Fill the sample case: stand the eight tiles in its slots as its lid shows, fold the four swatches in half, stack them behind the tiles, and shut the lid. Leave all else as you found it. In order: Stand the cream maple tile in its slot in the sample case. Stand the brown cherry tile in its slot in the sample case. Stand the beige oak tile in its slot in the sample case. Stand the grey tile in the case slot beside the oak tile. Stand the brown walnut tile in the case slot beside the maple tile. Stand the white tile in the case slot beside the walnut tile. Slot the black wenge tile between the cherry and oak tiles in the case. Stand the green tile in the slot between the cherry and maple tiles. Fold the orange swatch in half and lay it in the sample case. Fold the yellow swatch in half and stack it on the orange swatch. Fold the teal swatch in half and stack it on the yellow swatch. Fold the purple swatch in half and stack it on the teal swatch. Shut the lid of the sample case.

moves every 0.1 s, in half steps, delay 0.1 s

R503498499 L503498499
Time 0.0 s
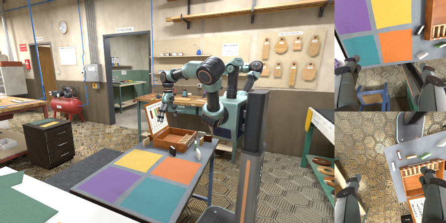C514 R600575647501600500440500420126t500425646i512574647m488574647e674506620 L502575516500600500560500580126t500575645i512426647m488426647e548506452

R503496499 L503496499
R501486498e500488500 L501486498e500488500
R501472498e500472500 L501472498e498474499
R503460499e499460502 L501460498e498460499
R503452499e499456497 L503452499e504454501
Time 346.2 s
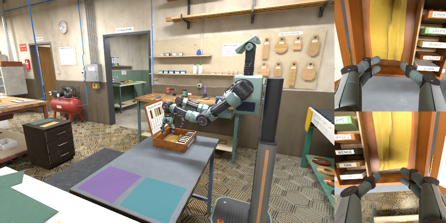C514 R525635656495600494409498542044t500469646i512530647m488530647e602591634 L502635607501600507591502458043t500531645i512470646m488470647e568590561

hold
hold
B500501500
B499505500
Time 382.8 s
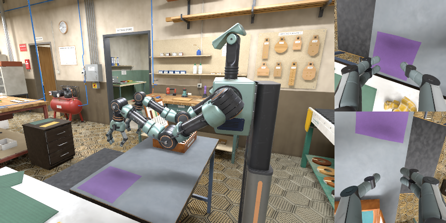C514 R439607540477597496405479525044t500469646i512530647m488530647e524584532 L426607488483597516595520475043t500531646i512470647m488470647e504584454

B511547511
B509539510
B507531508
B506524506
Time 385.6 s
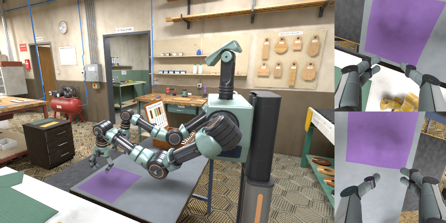C514 R427632516477597495405479522044t500469646i512530647m488530647e513607510 L416632463482597515596521479043t500531646i512470647m488470647e495608432

R503540499e497540501 L503540499e496540499
R503540499e497542501 L503540499e496540499
R503540499e497540501 L502540501e496540499
R503542499e497542501 L502542501e498542499
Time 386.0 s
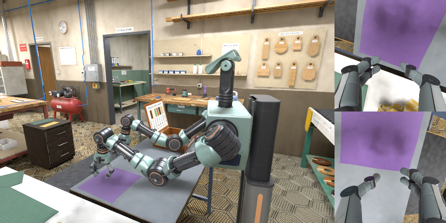C514 R427641516477597495405479522044t500469646i512530647m488530647e513616510 L416641463482597515596521479043t500531646i512470647m488470647e495617432

R503542499e497542501 L502542501e498542499
R502540501e497542503 L503540499e496542499
R502532501e495538503 L503532499e494540500
R502520501e495526503 L503520499e494526500
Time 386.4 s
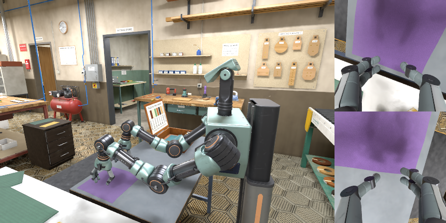C514 R427649516477597495405479522044t500469646i512530647m488530647e512625510 L416649463482597515596521479043t500531646i512470647m488470647e495626432

hold
hold
hold
hold
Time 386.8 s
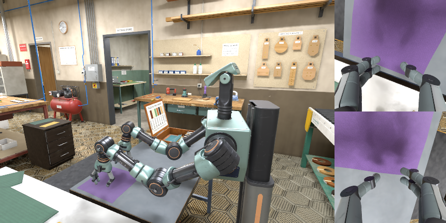C514 R427650516477597495405479522044t500469646i512530647m488530647e512627510 L416650463482597515596521479043t500531646i512470647m488470647e495627432

hold
R504506495501510492500 L489506503494508494500
R507512490503518484500 L476512503488518490500
R509514486502522480500 L466514502485522487500
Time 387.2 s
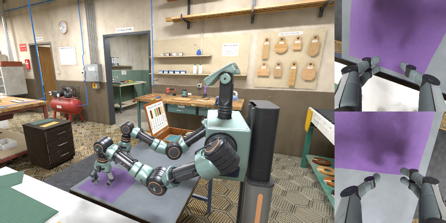C514 R428651515482598496405484527044t500469646i512530647m488530647e511625510 L413651464487598512595516473043t500531646i512470647m488470647e491623432

R509514486502522480500 L468514500487522488500
R508514488502522482500 L472512502487520489500
R507514490502520486500 L479514502488516490500
R509516492501514490500 L485514501492512493500
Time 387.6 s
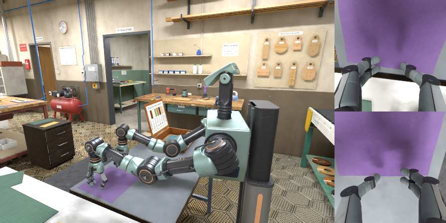C514 R429655513495600500409496542044t500469646i512530647m488530647e508621509 L407655464497600503591504458043t500531646i512470647m488470647e482607432

R506516495500508494500 L492516499495508496500
R503518497 L498518499
R503518499 L503516499
R504516499500500500500 L504516499
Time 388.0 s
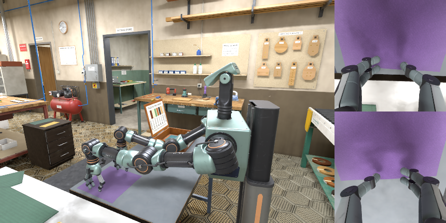C514 R430659512498600500411498545044t500469646i512530647m488530647e508620509 L405659464499600501589501455043t500531646i512470647m488470647e480600432

R504512501 L505512497
R502510501 L505508497
R502510501 L507508498
R503508499 L506508500
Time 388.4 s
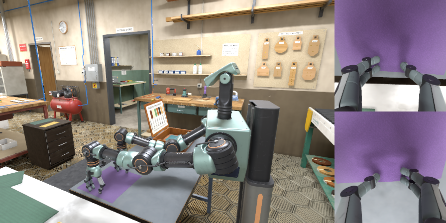C514 R430661512498600500411498545044t500469646i512530647m488530647e509621509 L405661464499600501589502455044t500531645i512470647m488470647e480600432

R503510499 L506512500
L504512499
R500510500
Lt500502501
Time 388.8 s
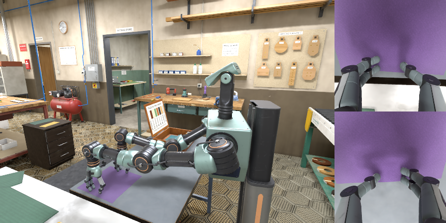C514 R430661512498600500411498545043t500469645i512530647m488530647e508621509 L406661464499600501589502455043t500530645i512470647m488470647e479598432

Rm500499500
hold
Lt500503501
Rt500503501i500496500m500496500 Lt500498501i500505500m500504500
Rt500511500i500488500m500488500 Lt500489501i500513500m500512500
Rt500512500i500488500 Lm500512500
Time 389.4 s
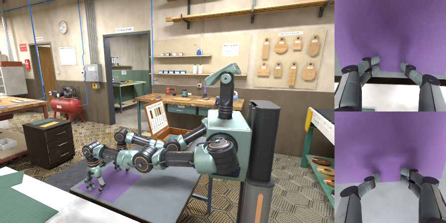C514 R430661512498600500411499545039t500470646i512526647m488527647e508621509 L406661464499600501589501455038t500529646i512474647m488474647e479598432

Rt500513500i500488500m500487500 Lt500497500i500513500m500512500
R499512502t500513500i500494500m500489500 Lt500494498i500503499m500503499
Rt500507500i500494500m500494500 Lt500486495i500507497m500507497
Rt500508499m500495500 Lt500498499i500502499m500501499
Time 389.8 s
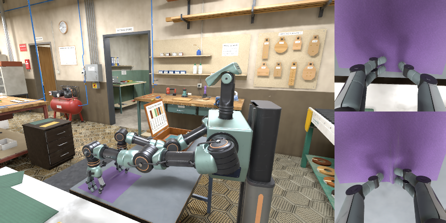C514 R431661512499600499411499545021t500477647i512515647m488515647e508620509 L406661463499600501589501455024t500525645i512484646m488484646e479598432

Rt500508497i500497499m500497499 Lt500492498i500506499m500505499
Rt500515495i500493497m500492497 Lt500488497i500509498m500508498
Rt500521492i500489495m500488495 Lt500483495i500511496m500511497
Rt500520492i500489495m500488495 Lm500509497
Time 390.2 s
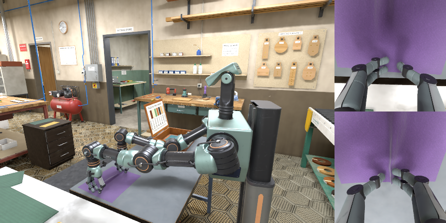C514 R430662512499600499411499545004t500487644i512508644m488508645e508620509 L406662464499600501589501455008t500517643i512493644m488492644e479598432

Ri500492497 Lt500503501i500496502m500496502
Rt500509496i500494498m500494498 Lt500501502i500499502m500499502
Rt500508498i500495499m500495499 Lt500495499i500504499m500504499
Rt500507498i500496499m500496499 Lt500491497i500508497m500507497
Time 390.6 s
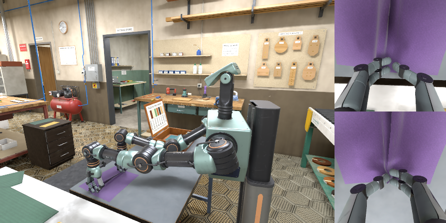C514 R430662512498600500411498545000t500491642i512506644m488505644e509621509 L405662464499600501589502455000t500512642i512495644m488494644e479599432

Rt500506498i500497499 Lt500491496i500508497m500507497
Rt500504499i500498500m500498500 Lt500493498m500505499
Rt500502500i500500501m500499500 Lt500496499i500503500m500502500
Rt500500501i500501501m500501501 Lt500497500i500502500
Rt500499501 Lt500499501i500501501m500500501
Rt500500501 Lt500503502i500498502m500497502
